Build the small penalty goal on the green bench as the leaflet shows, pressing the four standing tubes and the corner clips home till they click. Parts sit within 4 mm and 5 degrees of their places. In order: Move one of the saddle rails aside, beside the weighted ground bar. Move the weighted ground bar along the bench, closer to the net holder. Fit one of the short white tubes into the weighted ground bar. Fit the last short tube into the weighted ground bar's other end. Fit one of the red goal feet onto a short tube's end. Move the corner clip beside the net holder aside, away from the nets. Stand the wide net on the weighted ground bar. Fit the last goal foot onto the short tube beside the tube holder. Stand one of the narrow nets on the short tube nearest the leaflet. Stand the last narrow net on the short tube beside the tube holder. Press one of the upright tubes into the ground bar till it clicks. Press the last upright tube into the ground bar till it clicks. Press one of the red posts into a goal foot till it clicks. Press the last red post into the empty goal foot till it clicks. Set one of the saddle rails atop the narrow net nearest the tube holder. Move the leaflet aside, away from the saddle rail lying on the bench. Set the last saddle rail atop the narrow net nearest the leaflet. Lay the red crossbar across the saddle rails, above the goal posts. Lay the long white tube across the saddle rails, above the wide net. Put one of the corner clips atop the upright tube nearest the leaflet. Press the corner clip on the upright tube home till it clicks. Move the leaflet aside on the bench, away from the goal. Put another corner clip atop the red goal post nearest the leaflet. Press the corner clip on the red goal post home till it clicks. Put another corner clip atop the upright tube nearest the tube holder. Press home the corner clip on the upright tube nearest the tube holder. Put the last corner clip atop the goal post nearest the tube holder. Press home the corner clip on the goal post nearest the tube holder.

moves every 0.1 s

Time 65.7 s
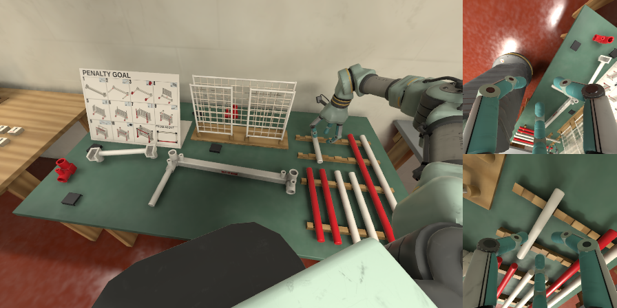C548 R595632393500600500599500486045t500469646i526515647m474515647e607554326 L389557288501600500425500566052t500534647i529483647m471483647e363526229 E478548

R498498499
hold
hold
hold
R500507499
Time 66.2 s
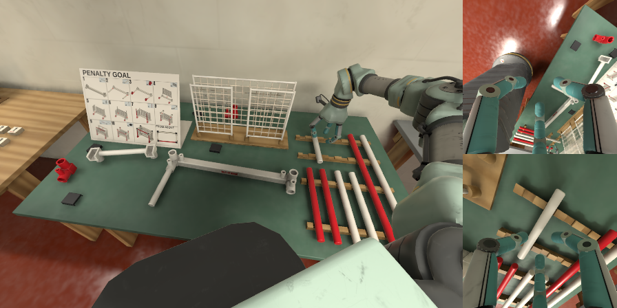C548 R594632394500600500599500486045t500469646i526515647m474515647e607554326 L389557288501600500425500566052t500534647i529483647m471483647e363526229 E478548

R500515499
R500524499
R499526499
R499525498
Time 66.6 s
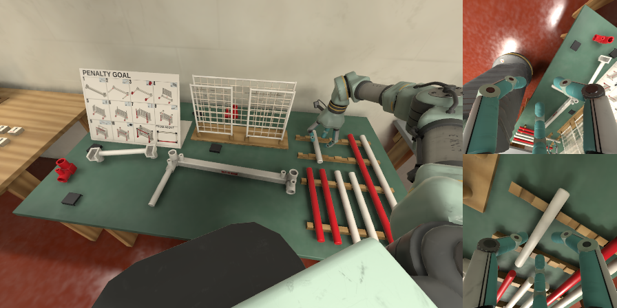C548 R594639394500600500599500486045t500469646i526515647m474515647e605557327 L389557288501600500425500566052t500534647i529483647m471483647e363526229 E478548

R500520498
R500512498
hold
hold
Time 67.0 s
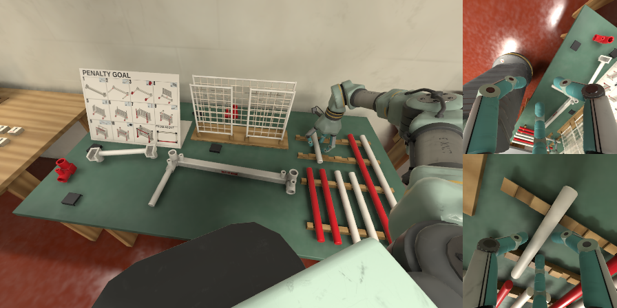C548 R594645393500600500599500486045t500469646i526515647m474515647e604561328 L389557288501600500425500566052t500534647i529483647m471483647e363526229 E478548

hold
Rt500503500i497498500m504498500
Rt500504500i496498500
Rt500504500i496498500m504498500
Rt500504500i496497500m504497500
